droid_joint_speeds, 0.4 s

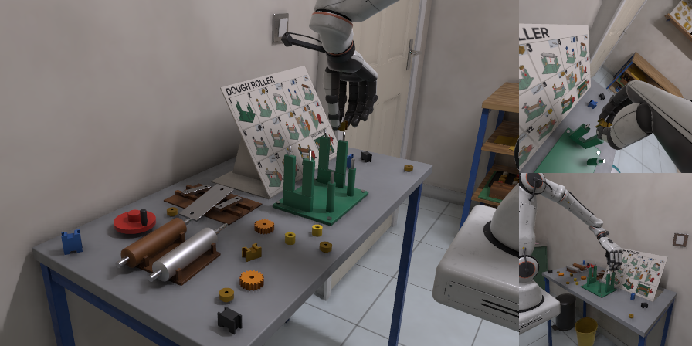R joints 2 4 115 -64 75 83, 537 -148 183, 1 -1 -100, 8 -100 2, 14, tips 21 51 176, 29 85 178, 6 86 177, -18 81 173, -39 84 155. Torso joints 483. Base. Camera 51 882 496, 54 -76 -38, -81 -58 1

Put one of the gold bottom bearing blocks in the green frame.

[-0.07, 0.11, -0.06, -0.02, 0.14, 0.19, 1.00, 0.000, 0.000, 0.000, 0.000, 0.000, 0.000, 0.000, 0.000, 0.000, 0.000, 0.000, 0.000, 0.000, 0.000, 0.000, 0.000, 0.000, 0.000, 0.000]
